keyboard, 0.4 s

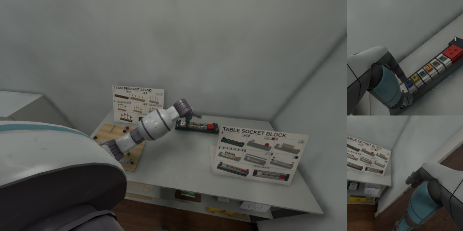R 466 144 -284, 0 100 0, 56 0 83, 119, tips 21 -14 152, 30 130 154, 6 130 154. L 107 631 582, 2 100 0, -30 1 -96, 17, tips 21 -32 153, 23 -83 155, 9 -55 84. Base. Head 34 44. Camera 731, 0 70 72, 100 0 0

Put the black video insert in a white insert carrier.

L> a71 r1 s52 k2 e25 l2 middle -1 1 6
